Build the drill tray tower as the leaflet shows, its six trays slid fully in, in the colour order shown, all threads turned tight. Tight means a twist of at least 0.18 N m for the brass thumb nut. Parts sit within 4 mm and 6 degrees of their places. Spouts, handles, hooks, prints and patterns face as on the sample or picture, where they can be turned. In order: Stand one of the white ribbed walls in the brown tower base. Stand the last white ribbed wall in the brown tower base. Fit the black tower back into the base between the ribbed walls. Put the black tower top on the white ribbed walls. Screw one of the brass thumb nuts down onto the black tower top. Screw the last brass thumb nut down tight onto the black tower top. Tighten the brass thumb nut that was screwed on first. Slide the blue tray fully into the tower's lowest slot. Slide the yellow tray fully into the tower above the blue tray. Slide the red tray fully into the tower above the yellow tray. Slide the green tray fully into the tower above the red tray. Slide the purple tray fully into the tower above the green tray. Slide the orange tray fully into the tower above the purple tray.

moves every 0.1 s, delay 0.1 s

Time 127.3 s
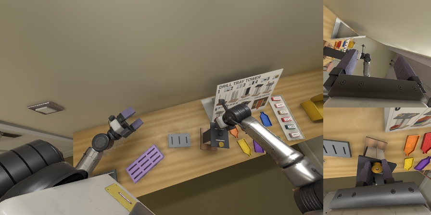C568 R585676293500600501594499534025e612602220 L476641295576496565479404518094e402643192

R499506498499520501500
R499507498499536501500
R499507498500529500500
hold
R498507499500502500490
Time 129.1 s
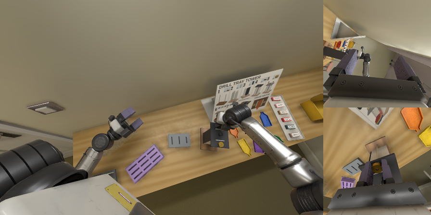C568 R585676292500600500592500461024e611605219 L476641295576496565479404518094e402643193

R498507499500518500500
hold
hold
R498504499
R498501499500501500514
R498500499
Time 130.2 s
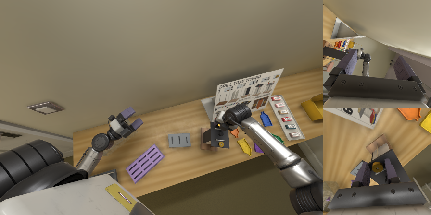C568 R585676292501600500585500447038e611605219 L476641295576496565479404518094e402643193

R500489500
R500477500
R500472500
R500476500
R501486500
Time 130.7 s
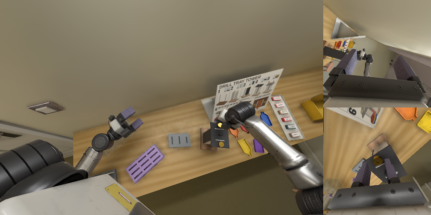C568 R585667292500600501585500447038e613601218 L476641295576496565479404518094e402643193

R500494500
hold
hold
hold
B504497500
B511491499
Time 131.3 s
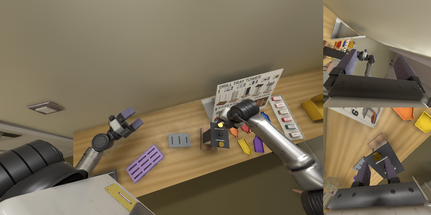C568 R585665292500600500585500447038e614600218 L476641295576496565479404518094e402643193

B519484499
B527477499
B534471499
B541466499
B546462498
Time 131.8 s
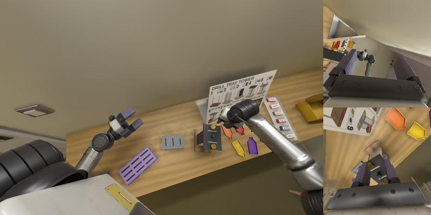C567 R587661295500600500584500446038e619596221 L478638298576496565480404518094e406639198

B550459498
B552457498
B554455498
B555455498
B555456498
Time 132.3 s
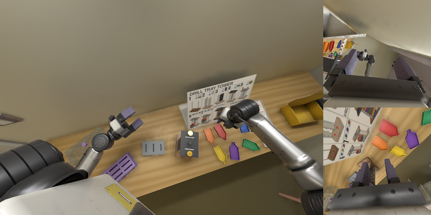C567 R588660298500600500584500446038e620595225 L479637302576496564480404518094e408638202

B552457499
B548460499
B545464498
B539469498
B533473499
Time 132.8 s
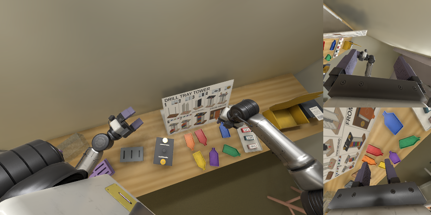C567 R588659295500600500584500446038e618594221 L479635299576496565480404518094e406637198

R499501499 B525479499
B518486499
B510493500
hold
hold
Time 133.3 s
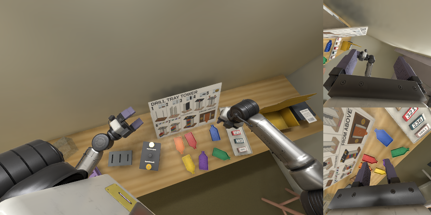C567 R583661301500600500585500447038e612597227 L473638303575496566479404518094e400639201

hold
hold
hold
hold
R502509499500496500534
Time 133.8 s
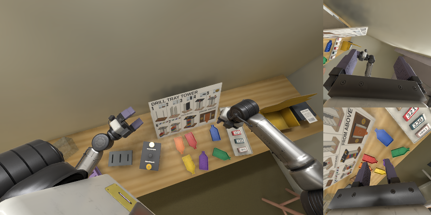C567 R582661301500600500585500447038e611596227 L473638303575496566479404518094e399639201

R505520498500491500500
R507532497500487500500
R508539496500483500500
R510544496500481500500
R511546496500480500500
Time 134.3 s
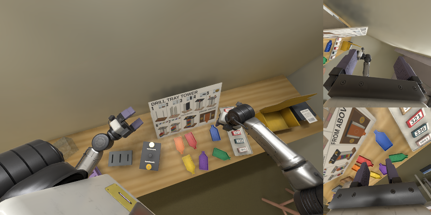C567 R585675300500600500594500466051e609603226 L473638303575496566479404518094e399639201

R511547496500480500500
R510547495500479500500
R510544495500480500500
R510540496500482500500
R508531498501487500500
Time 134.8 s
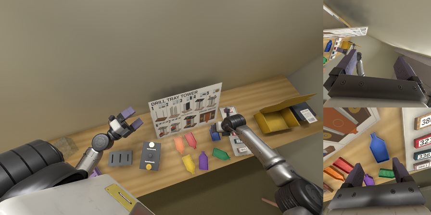C567 R591699297500600500600500502072e602613228 L473638303575496566479404518094e399639201

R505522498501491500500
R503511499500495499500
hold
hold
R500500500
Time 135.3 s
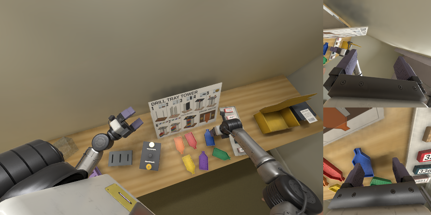C567 R593707297500600500599500513072e599616229 L473638303575496566479404518094e399639201

R499500499
R493500495
R487500491500501500500
R481500486500503501500
R478500484500503500500
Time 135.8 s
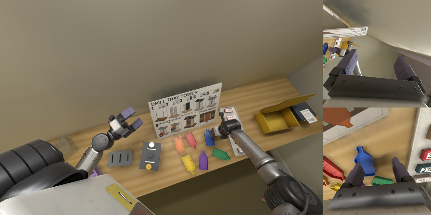C567 R589707294500600500599500512072e601616226 L473638303575496566479404518094e399639201

R481500486500503500500
R485500490
R492500494
hold
hold
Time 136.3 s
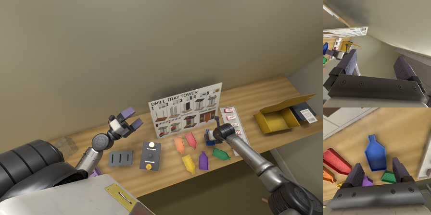C567 R582707289500600500600500509072e603617223 L473638303575496566479404518094e399639201

hold
R500510500500501500500
R500519501
R499523500
R500519501500500500460
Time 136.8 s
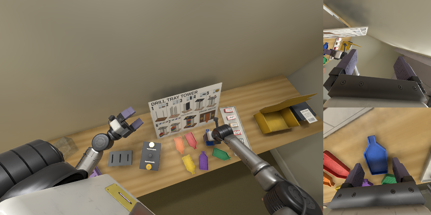C567 R581713289500600500600500508072e599620224 L473638303575496566479404518094e399639201

R501512500500500500460
R501506500500500500460
hold
hold
R499500500500500500460
